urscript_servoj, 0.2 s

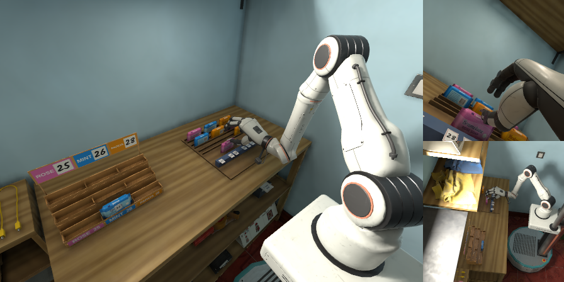R joints 28 46 126 -5 -102 36, 676 -112 938, 80 12 -59, 58 10 81, 45, tips 21 28 176, 33 95 178, 8 95 178, -14 57 90, -30 56 80. Torso joints 578. Base. Camera 56 459 1493, 65 -48 -59, -57 -82 4
servoj([0.4849, 0.8017, 2.1948, -0.0945, -1.7737, 0.6301])
rq_move(170)
set_thumb([0.021, 0.028, 0.176])
set_index([0.033, 0.095, 0.178])
set_middle([0.008, 0.095, 0.178])
set_ring([-0.014, 0.057, 0.090])
set_little([-0.030, 0.056, 0.080])
set_torso([0.578])
set_base([0.000, 0.000, 0.0000])

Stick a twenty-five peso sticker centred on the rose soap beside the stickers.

servoj([0.4852, 0.8029, 2.1944, -0.0930, -1.7759, 0.6303])
rq_move(176)
set_thumb([0.021, 0.032, 0.176])
set_ring([-0.014, 0.057, 0.093])
set_little([-0.031, 0.056, 0.082])
